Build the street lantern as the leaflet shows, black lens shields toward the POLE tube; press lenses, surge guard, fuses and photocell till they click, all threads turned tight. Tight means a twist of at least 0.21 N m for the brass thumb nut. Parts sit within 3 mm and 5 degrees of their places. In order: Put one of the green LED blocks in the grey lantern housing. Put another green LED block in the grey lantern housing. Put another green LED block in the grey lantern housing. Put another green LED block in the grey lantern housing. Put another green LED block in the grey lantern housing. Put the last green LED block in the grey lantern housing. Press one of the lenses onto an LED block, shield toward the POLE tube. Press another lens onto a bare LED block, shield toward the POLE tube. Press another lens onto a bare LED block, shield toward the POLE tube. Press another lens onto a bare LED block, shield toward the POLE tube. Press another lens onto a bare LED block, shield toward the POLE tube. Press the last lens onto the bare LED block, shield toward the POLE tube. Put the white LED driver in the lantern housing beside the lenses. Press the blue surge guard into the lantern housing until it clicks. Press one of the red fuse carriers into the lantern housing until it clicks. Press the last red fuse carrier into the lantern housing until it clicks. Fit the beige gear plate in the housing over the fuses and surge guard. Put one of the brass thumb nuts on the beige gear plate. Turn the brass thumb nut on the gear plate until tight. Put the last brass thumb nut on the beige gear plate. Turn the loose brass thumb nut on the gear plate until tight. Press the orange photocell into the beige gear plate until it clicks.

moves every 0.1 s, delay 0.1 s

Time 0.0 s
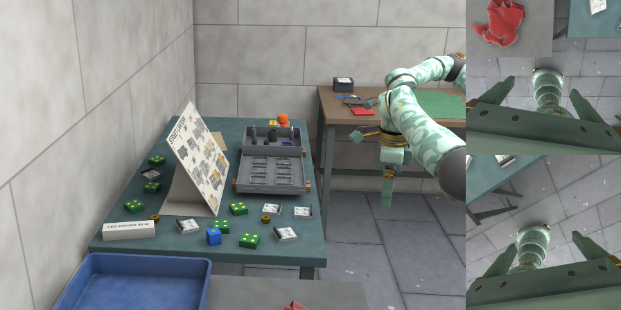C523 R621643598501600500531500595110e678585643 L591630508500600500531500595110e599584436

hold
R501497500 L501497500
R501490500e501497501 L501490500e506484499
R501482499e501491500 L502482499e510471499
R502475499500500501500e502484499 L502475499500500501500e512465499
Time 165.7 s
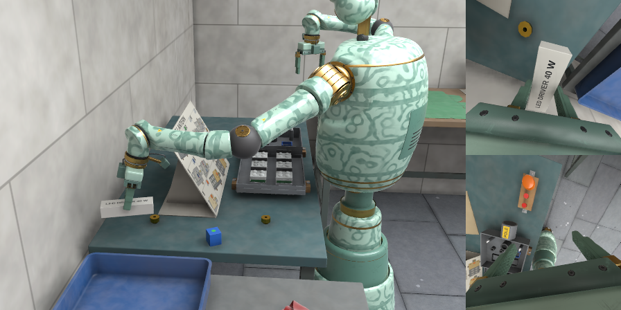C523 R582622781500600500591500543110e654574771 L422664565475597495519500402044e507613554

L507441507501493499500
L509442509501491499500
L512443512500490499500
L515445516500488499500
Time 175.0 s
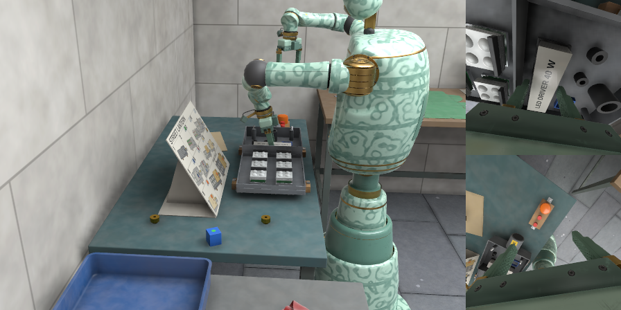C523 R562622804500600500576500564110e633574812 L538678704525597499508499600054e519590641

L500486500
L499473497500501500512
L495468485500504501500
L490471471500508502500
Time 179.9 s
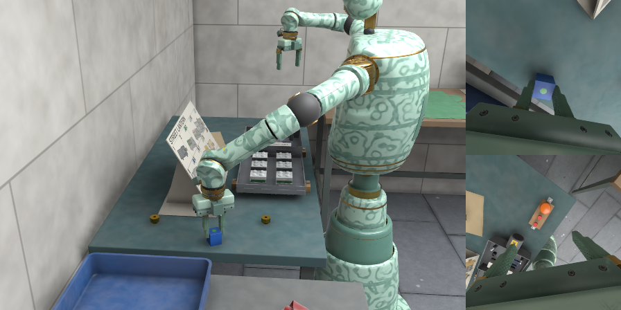C523 R562622804500600500576500564110e633574812 L486689555500600500593500537035e547595561

hold
hold
hold
L500485500
L501470501
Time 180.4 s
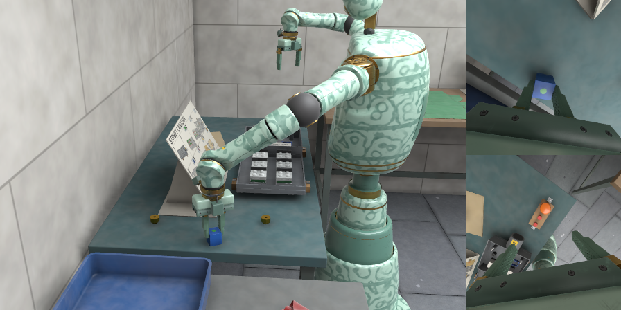C523 R561622804500600500576500564110e633574812 L485687555500600500593500537035e547594560

L504459508500501500500
L508458518500502500500
L512467532500504500500
L517479545500505499500
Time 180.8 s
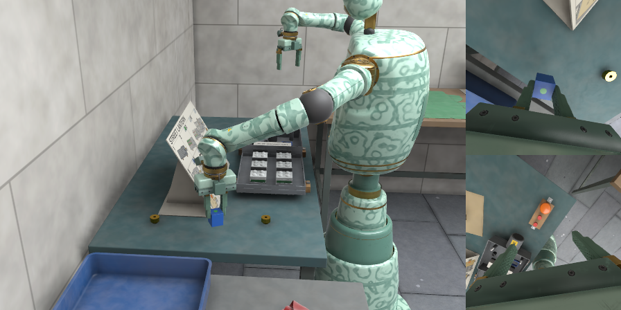C523 R562622804500600500576500564110e633574812 L488671562499600500594501535035e556590554

L520487551501504499500
L521490554501504499500
L521492553501504499500
L522493553500505499500
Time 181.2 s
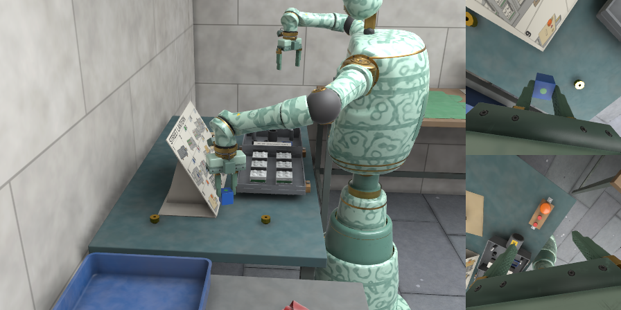C523 R562622804500600500576500564110e633574812 L496667583500600500596500529035e558590553

L522494553500504500500
L522495554501504500500e486495507
L522495553501504499500e481493512
L522495553501504499500
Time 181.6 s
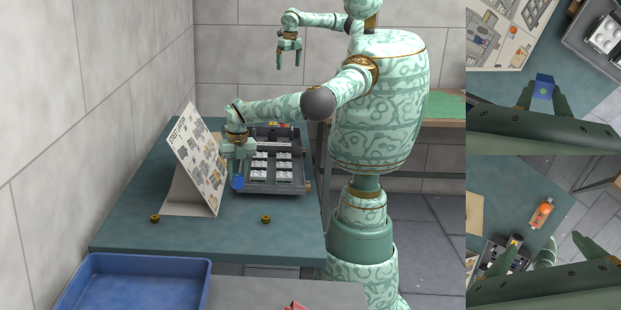C523 R562622804500600500576500564110e633574812 L504665605499600500597501523035e553588556

L523496553500504499500
L523497552500504499500
L523497552501504499500
L523497553501504500500
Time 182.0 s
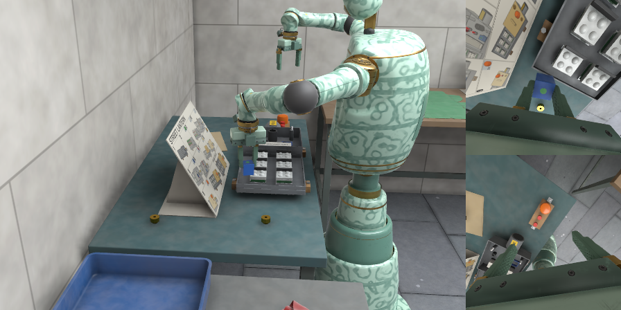C523 R562622804500600500576500564110e633574812 L513663627500600499598500518035e541586564

L522497552501504500500e468490537
L523498551500504500500e468491542
L523498551500504500500e470493545
L524498552501504499500
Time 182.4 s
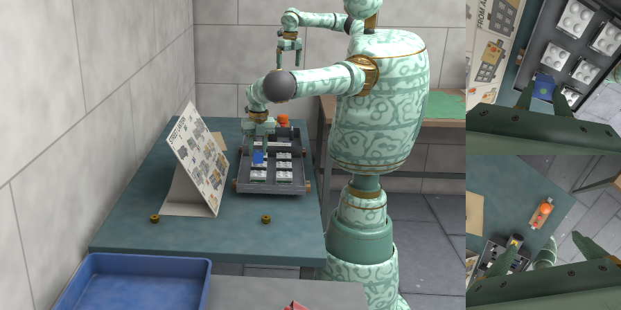C523 R561622804500600500576500564110e633574812 L522662649500600499599501512035e528583581

L523498552501504499500
L522499551501504500500
L523500552501504500500
L523500551501504500500
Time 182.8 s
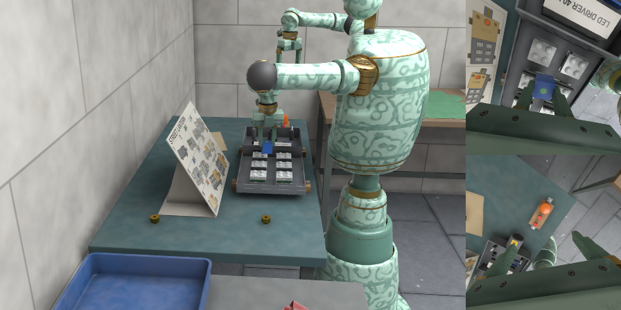C523 R561622804500600500576500564110e633574812 L532662670500600500600500507035e519582604

L524500551500504500500
L523500551500504500500
L523501551501504500500
L523503551501504500500
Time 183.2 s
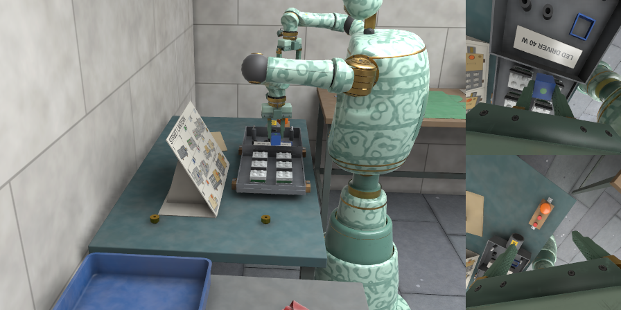C523 R561622804500600500576500564110e633574812 L541663692500600499600500501035e518582629

L524504550501504500500
L524506550501504500500
L522510547501504500500
L519514541501505500500
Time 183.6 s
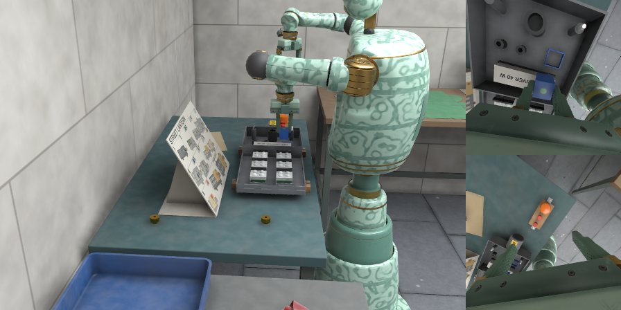C523 R562622804500600500576500564110e633574812 L551666713500600499600500495035e523585651

L511518526
L504519510
L499513501
L499505499
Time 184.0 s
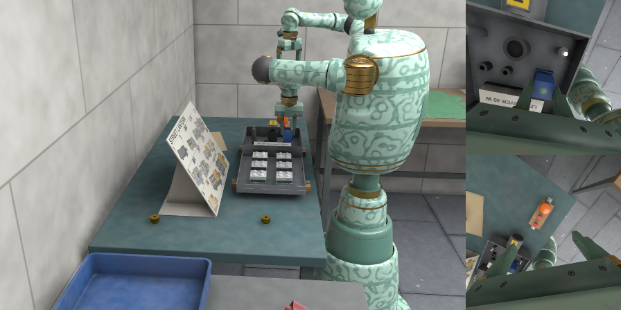C523 R561622804500600500576500564110e633574812 L554673720500600500600500492035e526591658

hold
hold
hold
hold
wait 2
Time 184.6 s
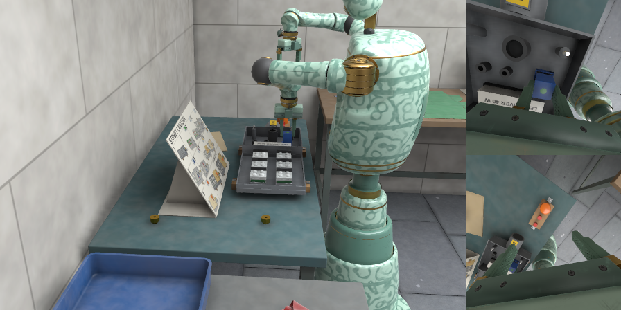C523 R562622804500600500576500564110e633574812 L554673719500600500600500492035e526592658

hold
L500500499503500503500
L501501499506500505500
L501503499505501504500
L500504499
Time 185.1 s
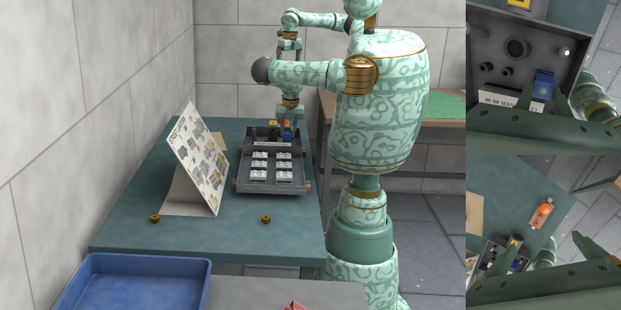C523 R562622804500600500576500564110e633574812 L554673719495600506600505492035e525591657

L501504499
L501503498
L501503499496500497500
L499503501493500495500
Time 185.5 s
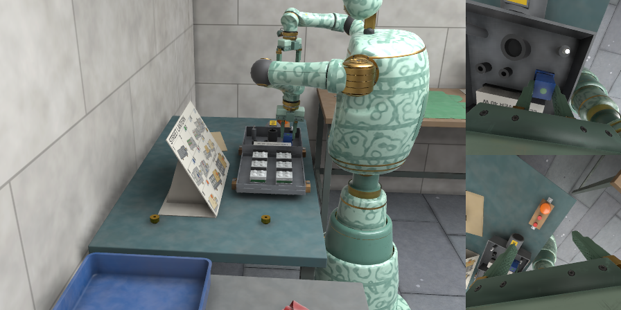C523 R562622804500600500576500564110e633574812 L554675719497600504600504492035e526593657

L500502501494500496500
hold
hold
L500504500
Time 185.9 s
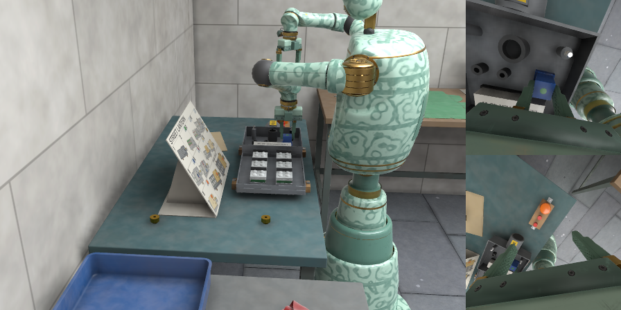C523 R561622804500600500576500564110e633574812 L554676719500600499600500492035e526593659

L500509500
L500512499
L501514499
hold
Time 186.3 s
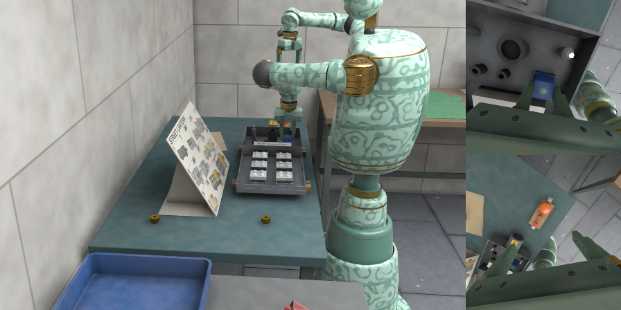C523 R562622803500600500576500564110e633574812 L554678719500600500600500492035e527595659

hold
L501506499
L501502499
L501499499
L501497499
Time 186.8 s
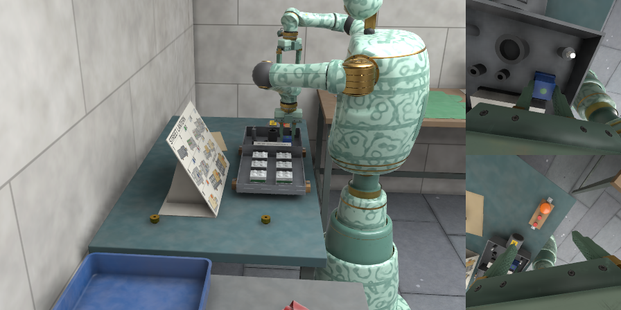C523 R561622804500600500576500564110e633574812 L553678719500600500600500492035e527595659

hold
hold
L501497499499500499515
hold
hold
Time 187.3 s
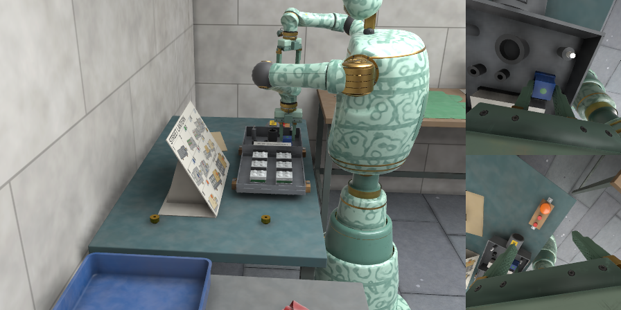C523 R562622804500600500576500564110e633574812 L554677719500600499600500491050e527594659

L500499500
L500494500
L500484500
L500475500
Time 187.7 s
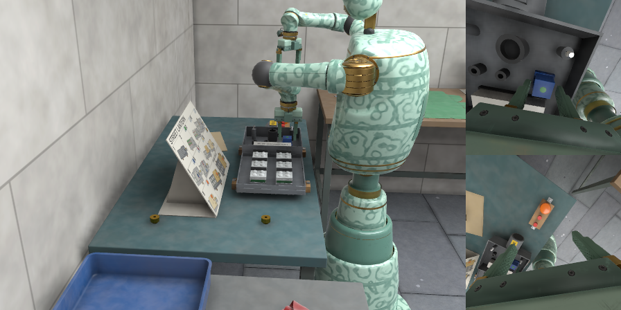C523 R561622804500600500576500564110e633574812 L554675719501600499600499492050e526592658

L500468500501500500500
L500467500501500500488
L500470500
L500480500
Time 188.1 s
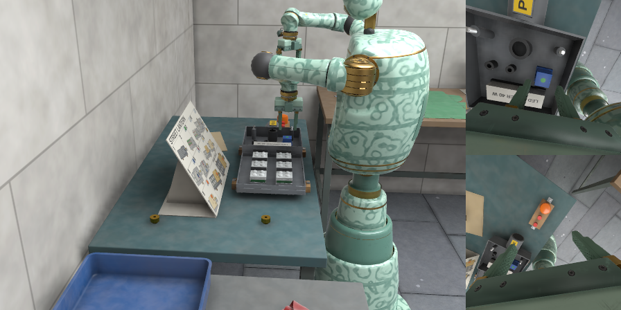C523 R562622804500600500576500564110e633574812 L554663720500600500600500492038e525583657

L500491499
hold
hold
hold
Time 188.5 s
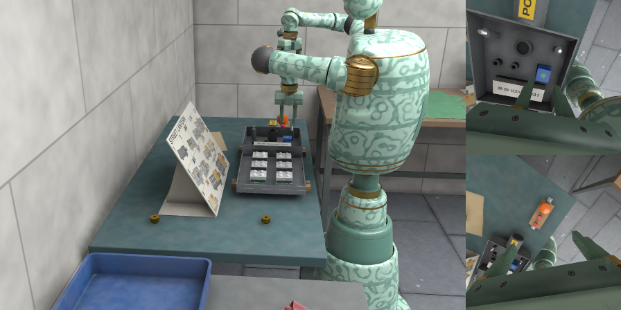C523 R562622804500600500576500564110e633574812 L554659719501600500600499492038e525582656

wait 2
B501497498
B505488491
B510476482
L501500504 B515463473
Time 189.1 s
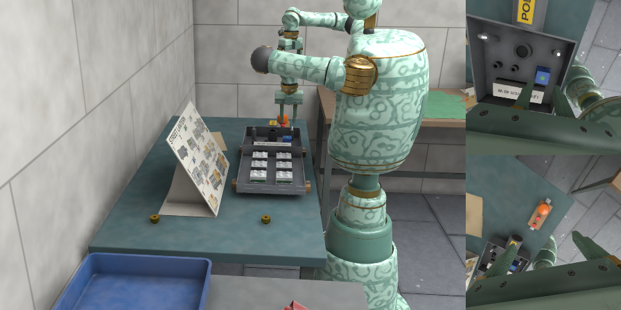C523 R564622809500600501578500563110e636574817 L554659725501600501599499489038e525582664

B518452465
B521445460
B522440457
B522440457
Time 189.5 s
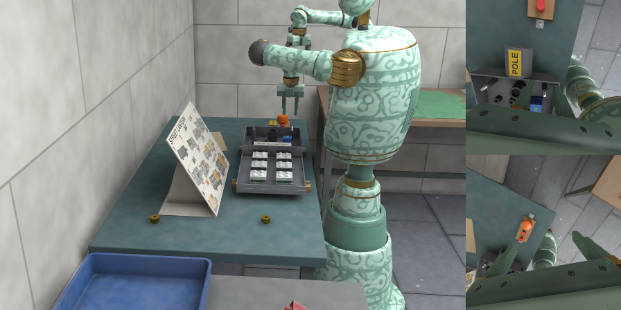C523 R580622839500600500584500554110e652574839 L561659757501600500598499478038e524582698

B521443458
B519451463
B516459470
B511470479
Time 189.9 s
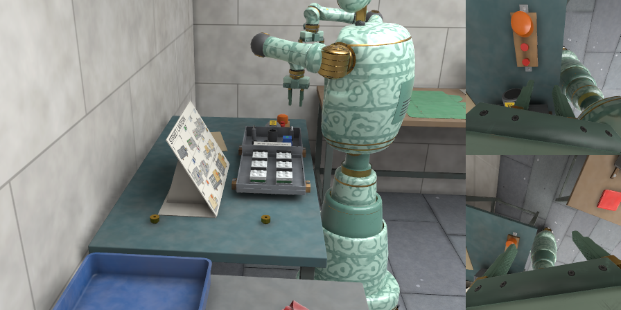C523 R598623867500600500590500544110e669574858 L570659787501600500595499468038e528582732

B506484488
hold
hold
hold
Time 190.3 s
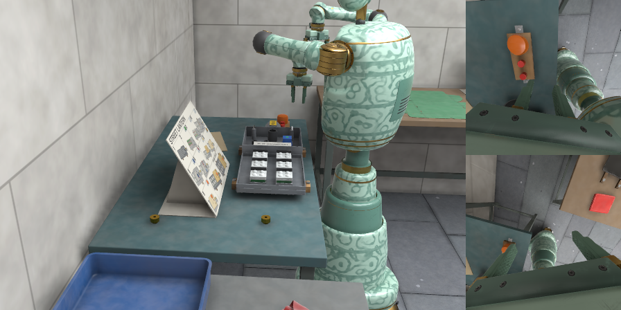C523 R602622871500600500591500542110e673574861 L572659792501600500594499466038e529582739

hold
hold
hold
hold
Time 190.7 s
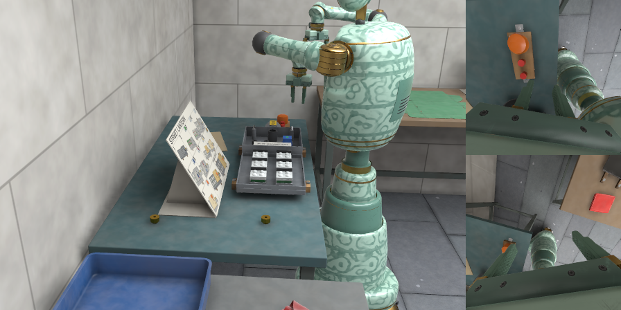C523 R602622871500600500591500542110e673574861 L572659792501600500594499466038e529582739

L492509503500496500500
L484520508500491500500
L477528511500489500500
L474530512500489500500
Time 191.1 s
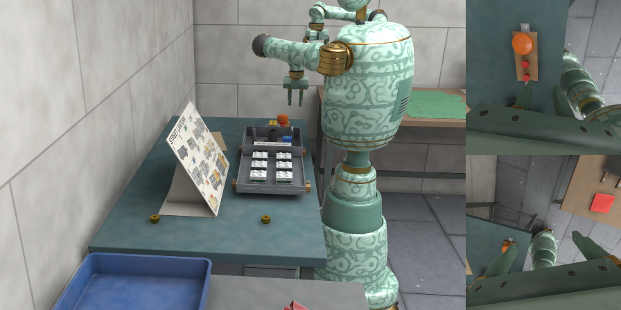C523 R602622871500600500591500542110e673574861 L566666795501600500597499476038e528587738

L476528511500489501500
L479525510501490501500
L485518508501492501500
L489513505501494500500
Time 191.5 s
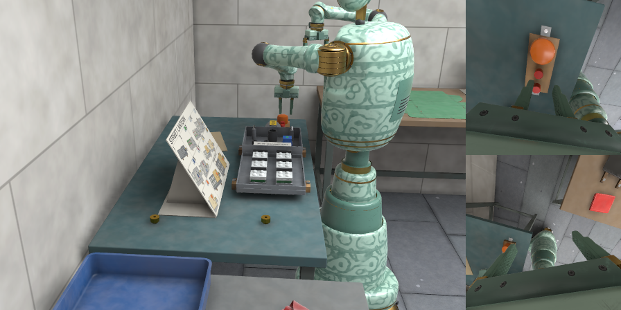C523 R602622871500600500591500542110e673574861 L557677799500600500599500490038e529594739

L495506502
L498501500
hold
hold
hold
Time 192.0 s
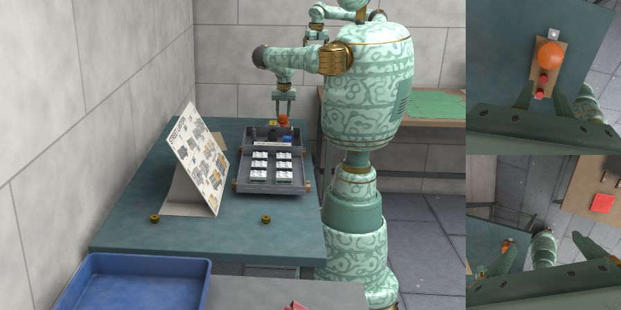C523 R602622871500600500591500542110e673574861 L556678800500600500600500492038e528596738

L500508500
L501517500
L501520500
L500517501
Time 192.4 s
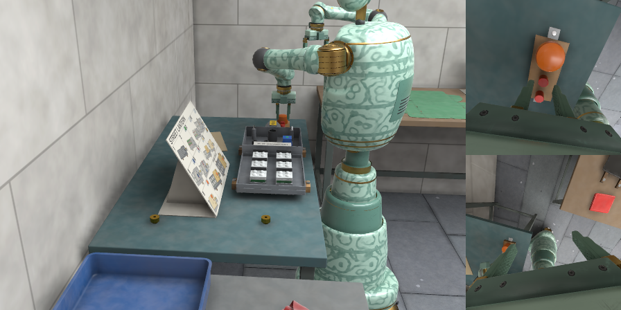C523 R602622871500600500591500542110e673574861 L556684800500600500600500492038e530600739

L500514500
L500509499
L500505499
L500501500
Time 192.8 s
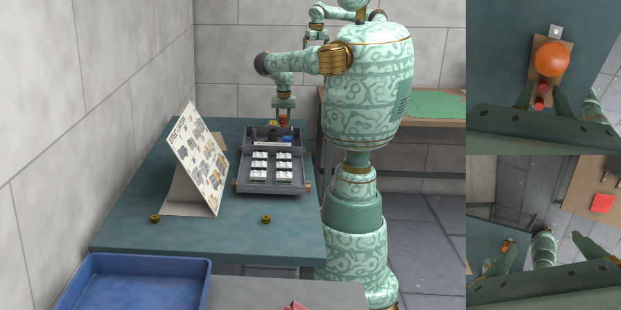C523 R602622871500600500591500542110e673574861 L556688800500600500600500492038e530603739

hold
L500499500500500500462
hold
hold
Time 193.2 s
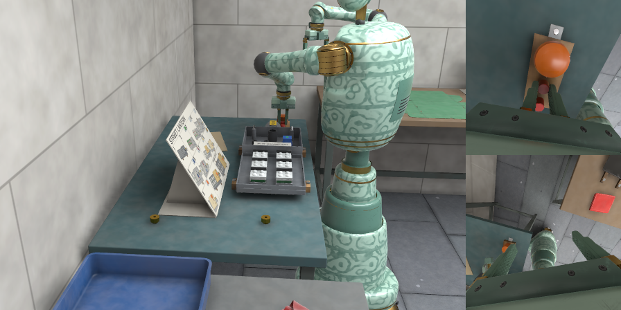C523 R602622871500600500591500542110e673574861 L556688800500600500600500492020e531603739

hold
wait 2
L501485500
L500469499
L498456495
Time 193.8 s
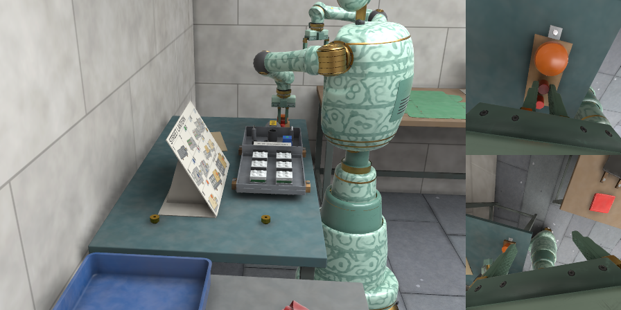C523 R602622871500600500591500542110e673574861 L556682800500600501600500492020e529599739

L496452487
L492459473499500500500
L487469458
L484480449
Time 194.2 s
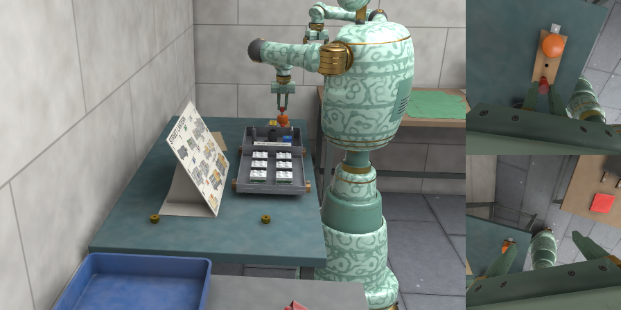C523 R602622871500600500591500542110e673574861 L553666790500600501600500492020e521586729

L484486446
L484490445
L484492445
L483495444
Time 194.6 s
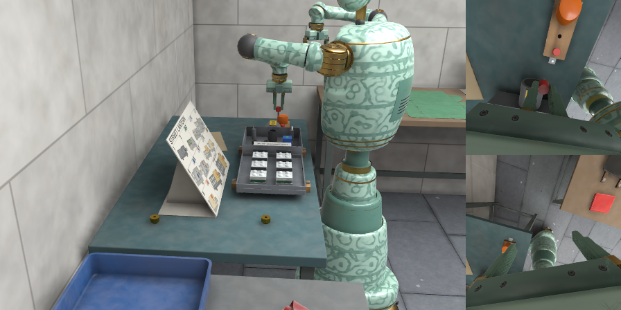C523 R602622871500600500591500542110e673574861 L546661768500600501600500492020e512580709

L483496445
L483499444
L484501444
L484504444
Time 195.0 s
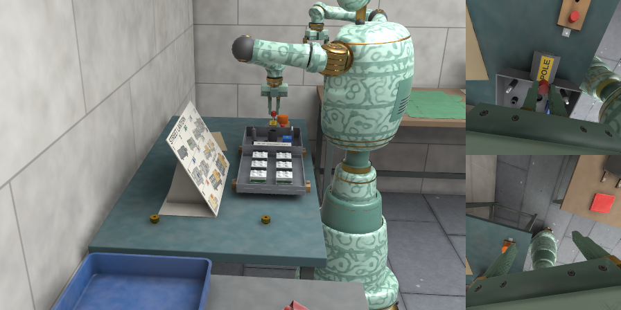C523 R602622871500600500591500542110e673574861 L540660745500600501600500492020e509579685

L484506446
L485511449
L487516455
L491519470
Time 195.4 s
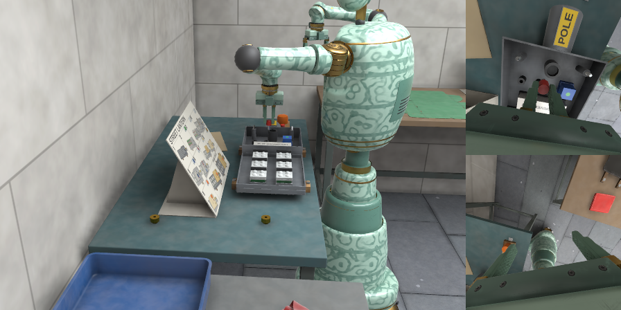C523 R602622871500600500591500542110e673574861 L533664725500600500600500492020e513584660

L496519485
L499513495
hold
hold
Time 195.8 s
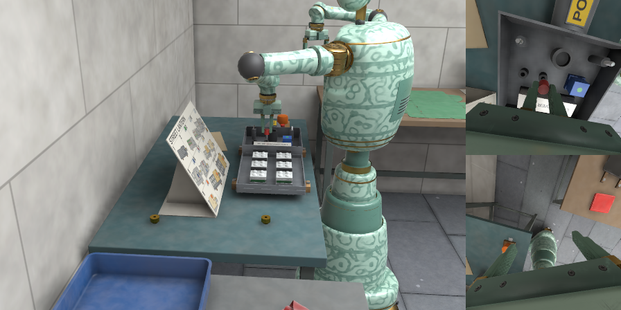C523 R602622871500600500591500542110e673574861 L532670721500600500600500492020e514587656

hold
hold
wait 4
L500502500501500500500
L499504500
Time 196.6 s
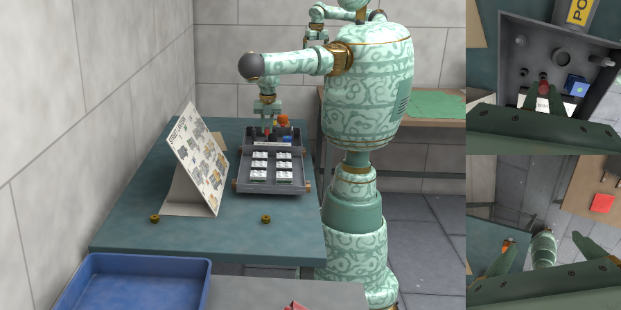C523 R602622871500600500591500542110e673574861 L532670721500600500600500492020e515587656

L499505500
L500504500
L501505500
L501506500
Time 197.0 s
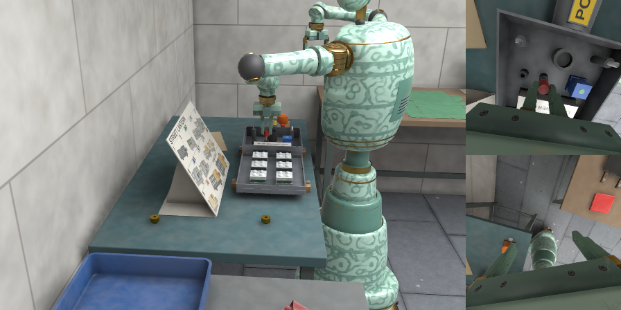C523 R602622871500600500591500542110e673574861 L532672721500600501600500492020e514588656

L500505500
hold
hold
L500500500
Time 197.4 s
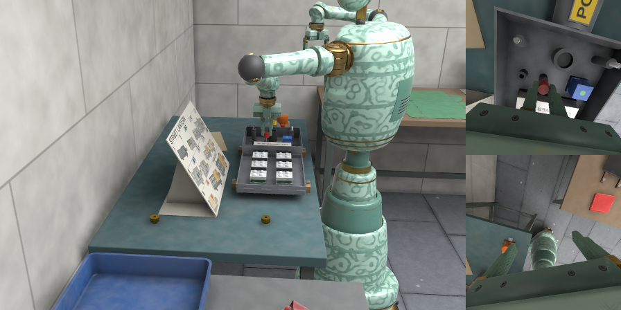C523 R602622871500600500591500542110e673574861 L532674721500600500600500492020e514589657

hold
L500503500
L500508500
L500511500
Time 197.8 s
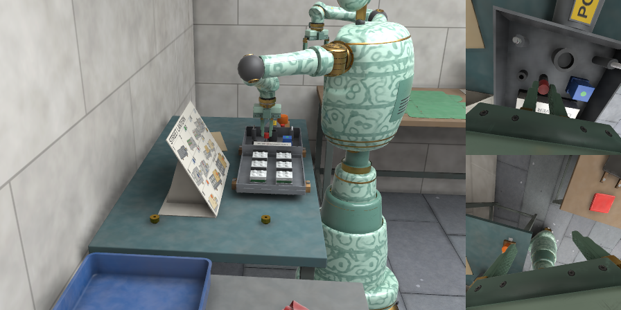C523 R602622871500600500591500542110e673574861 L532674721500600501600500492020e514590657

L500512500
L500512500
L500514500
L500513500
